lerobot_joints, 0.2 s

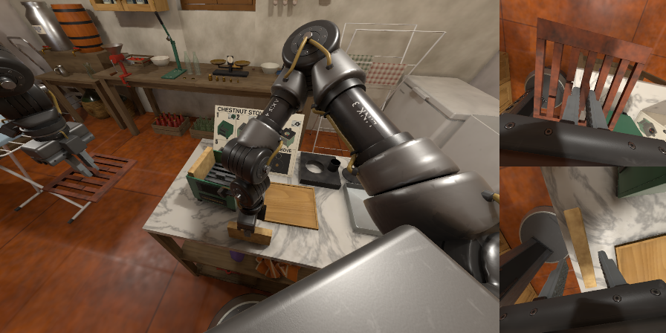R joints 111 9 -125 136 -53 -6 -26, 347 -123 116, 0 0 -100, 82 -57 0, 50. L joints 124 23 -127 83 -72 34 20, 593 264 293, 0 0 -100, 82 -58 0, 12. Torso joints 779. Base. Head -23 46. Camera 125 -30 636, 64 -27 -72, -38 -92 0
{"right_j1.pos": 110.9, "right_j2.pos": 8.5, "right_j3.pos": -124.7, "right_j4.pos": 135.9, "right_j5.pos": -53.2, "right_j6.pos": -6.3, "right_j7.pos": -26.4, "right_grip.pos": 45, "left_j1.pos": 123.9, "left_j2.pos": 22.6, "left_j3.pos": -126.7, "left_j4.pos": 82.7, "left_j5.pos": -72.2, "left_j6.pos": 33.6, "left_j7.pos": 19.8, "left_grip.pos": 11, "t1.pos": 778.6, "forward.pos": 0.0, "left.pos": 0.0, "turn_left.pos": 0.0, "pan.pos": -22.5, "tilt.pos": 45.9}

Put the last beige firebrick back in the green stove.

{"right_j1.pos": 108.2, "right_j2.pos": 7.5, "right_j3.pos": -127.0, "right_j4.pos": 134.6, "right_j5.pos": -52.3, "right_j6.pos": -9.4, "right_j7.pos": -27.3, "right_grip.pos": 45, "left_j1.pos": 124.3, "left_j2.pos": 22.7, "left_j3.pos": -126.6, "left_j4.pos": 83.0, "left_j5.pos": -72.5, "left_j6.pos": 33.7, "left_j7.pos": 19.9, "left_grip.pos": 0, "t1.pos": 778.3, "forward.pos": -0.1, "left.pos": 0.0, "turn_left.pos": 0.0, "pan.pos": -22.4, "tilt.pos": 45.9}
